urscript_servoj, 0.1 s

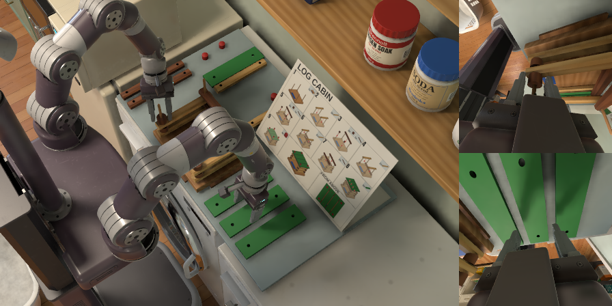R joints 3 36 31 96 -1 27 -3, 390 -208 70, -17 0 -99, 1 -100 0, 68. L joints 12 22 40 100 30 39 22, 343 174 124, -21 -37 -91, 87 -50 0, 40. Torso joints 807. Base. Camera -53 -846 1694, 27 43 -86, 82 -57 -3
servoj([0.0524, 0.6300, 0.5374, 1.6727, -0.0155, 0.4721, -0.0463]) # right
rq_move(72) # right
servoj([0.2016, 0.3824, 0.6933, 1.7417, 0.5237, 0.6891, 0.3817]) # left
rq_move(146) # left
set_torso([0.807])
set_base([0.000, 0.000, 0.0000])

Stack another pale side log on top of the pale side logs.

servoj([0.2036, 0.3610, 0.6828, 1.7563, 0.5123, 0.7043, 0.3939]) # left
set_base([0.000, 0.000, -0.0001])
